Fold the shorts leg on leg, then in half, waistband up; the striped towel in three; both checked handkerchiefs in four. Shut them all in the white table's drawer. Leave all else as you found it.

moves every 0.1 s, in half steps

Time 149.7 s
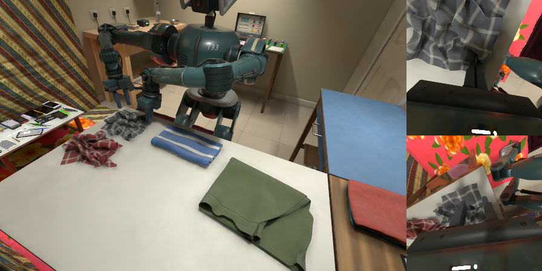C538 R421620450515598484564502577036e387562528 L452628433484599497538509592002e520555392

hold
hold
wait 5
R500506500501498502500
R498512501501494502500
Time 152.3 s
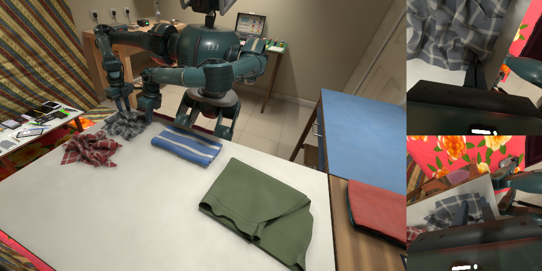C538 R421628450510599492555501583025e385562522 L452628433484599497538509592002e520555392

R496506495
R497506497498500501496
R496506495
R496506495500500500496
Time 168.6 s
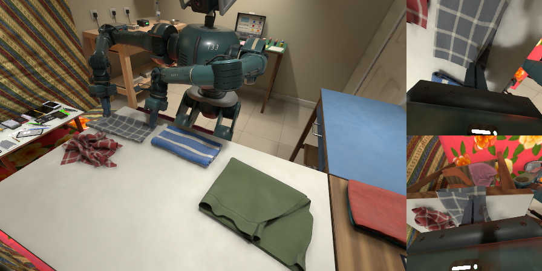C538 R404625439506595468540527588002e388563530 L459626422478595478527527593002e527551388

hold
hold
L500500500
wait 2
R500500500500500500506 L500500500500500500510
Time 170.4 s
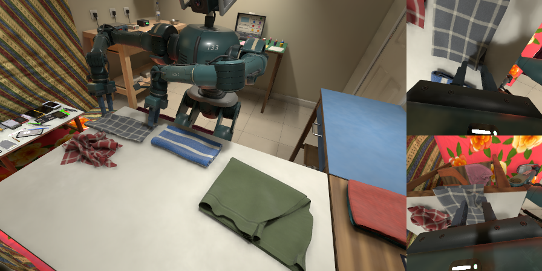C538 R405622440508596475536521591031e387562527 L460623424480597485528521594032e529551387

R503474508508490499500 L504476507508502497500
R503474508508490499500 L504474507509502497500
R504478505508486499500 L506474504508502497500
R503484501507482502500 L506476498506502498500
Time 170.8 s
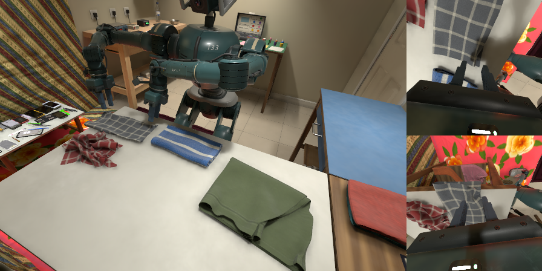C538 R406617442511598481528515595034e386561525 L461618425482598490529515594035e531549386

R507486496506476504500 L510476492504502499500
R512488492506472504503 L516476486504502499500
R519488487506472504500 L525476479504502499500
R522488484506472504500e493484460 L531476473504502499500
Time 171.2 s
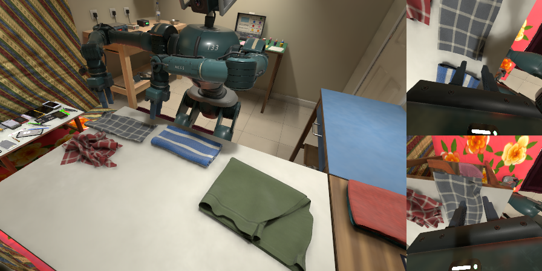C538 R408614440511599487510512599037e384560520 L464613422483598493531512594035e536548384

R527488480504472505500e493480454 L534474469504502499500
R531490479504470505500 L539474466
R535492478504470507500 L542476462502502499500
R537492477506470506500 L545478459504504499500
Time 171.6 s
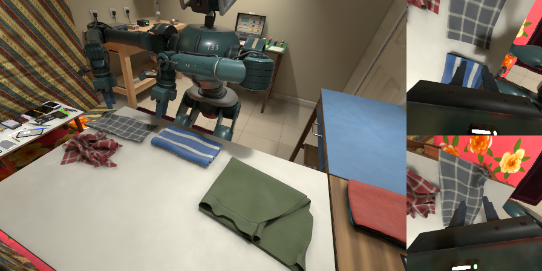C538 R414612436509599493488508599037e383557510 L472608415483598496532510594035e547546381

R538492476506472504500 L545478459
R540494474504472505500 L545480459503502497500e561494492
R540494476504472505500 L545482459503502497500e559494495
R540496476504470505500 L543484460504502499500e558498497
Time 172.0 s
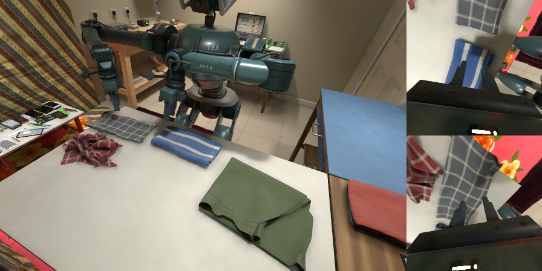C538 R423610431505600498468504595037e383553497 L481603406485599498534507594035e560545379

R538496476504470505500 L540486463502502499500e554502498
R537498477503472503500 L539488466502502499500e547504501
R535500480503472503500 L536490469502502499500e545504502
R535504480501470502500 L536492469502502499500e544500504
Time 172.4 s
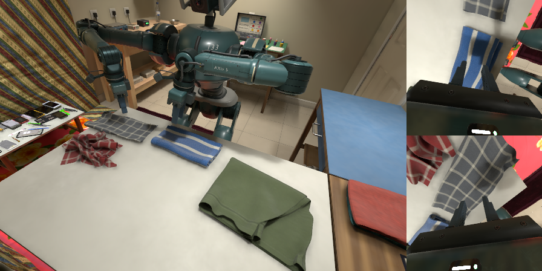C538 R430610426503600501449500586037e385551485 L489601399485599500536505593035e571546379

R535504480501470502500 L534492469
R537504479499470503500 L534492469500502500500
R538506481499470503500 L534492469
R540510480500470500500 L535494471
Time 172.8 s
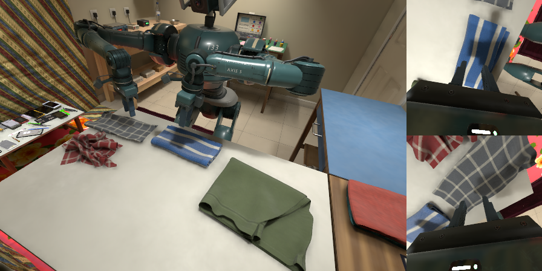C538 R438611422500600502431499573037e387551476 L496599393485599501537505593035e580547380

R539512478500470500500 L535494471
R539512478499470503500 L532496470502502499500
R541512478499470503500 L532496470
R542514480501470502500 L532496470499502498500
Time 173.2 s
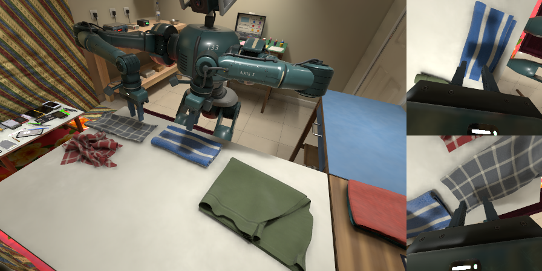C538 R446614417499600502417498556037e392551466 L503598386485599502538504593035e587548382

R540516480501472502500e525498456 L533496472499502498500
R536516481498474501500 L529496473500502500500
R532514483498478501500 L525498479
R525512487500482500500 L520500483
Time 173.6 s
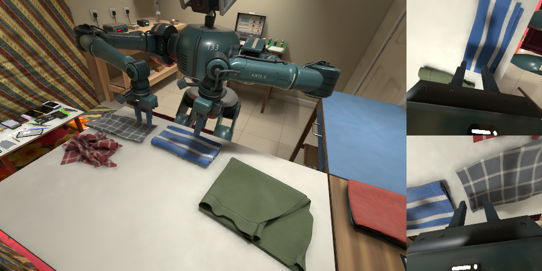C538 R454617413497600501408497539037e397551457 L509597381485599502539504592035e593549384

R518508492500488500500 L513500489
R511506494500494500500 L508500493
hold
hold
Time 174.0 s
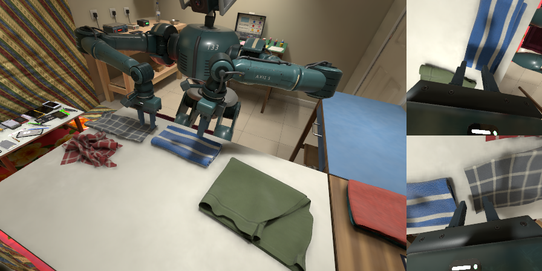C538 R457618412497600501406497534037e398552455 L512597379486599502539504592035e595550384

hold
hold
hold
R501498502
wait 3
R499504498
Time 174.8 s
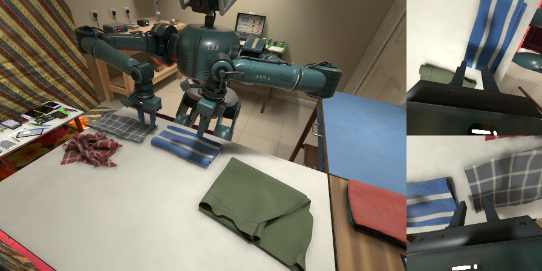C538 R457618412497600501406497534037e398552455 L511597379486599502539504592035e594550384

R497510499
R496520499
R494526500
R493528498500502500500
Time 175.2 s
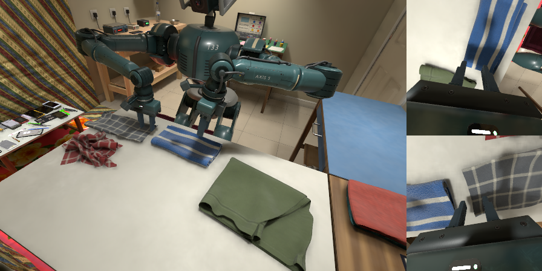C538 R456621412497600501406497534037e398554455 L511597379486599502539504592035e594550384

R493528498
R496524499
R498520501
R500516500
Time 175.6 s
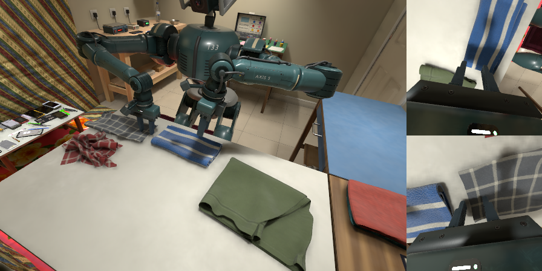C538 R455627412497600501406497535037e398557455 L511597379486599502539504592035e594550384

R499514498
R499508498
R500504500
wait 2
R498504501500500500495
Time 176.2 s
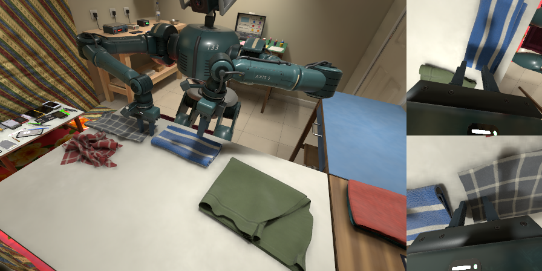C538 R455628411497600501406497535037e398558455 L511597379486599502539504592035e594550384

hold
R497504503
R497504503500500500496
R495504504
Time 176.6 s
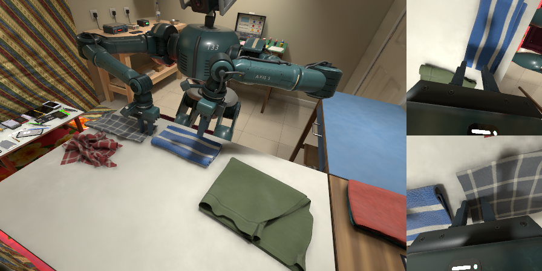C538 R454628412497600501406497535028e398558455 L511597379486599502539504592035e594550384

R494504502500500500496
R494504502
R494504502501500502496
hold
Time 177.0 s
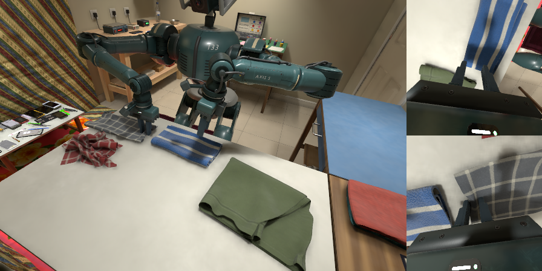C538 R453628412496600501406496535021e397557456 L512597379486599502539504592035e594550384

R495506504503500501496
R493504504503500503500
R493504504501500504496
hold
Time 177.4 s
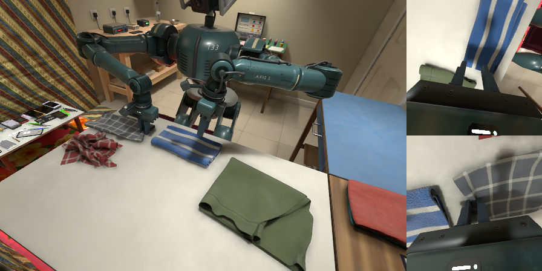C538 R452628412494600502406494535013e397557455 L512597379486599502539504592035e594550384

R498504501501500502496
hold
R498506501502500499497
hold
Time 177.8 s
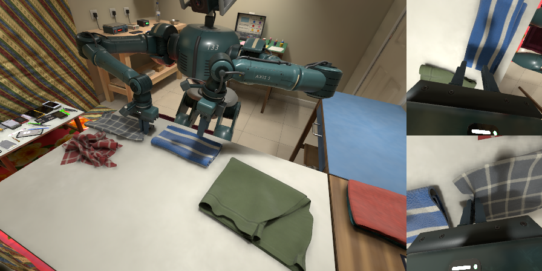C538 R452628412493600502406493535005e397557455 L512597379486599502539504592035e594550384

R499506503500502500497
hold
hold
hold
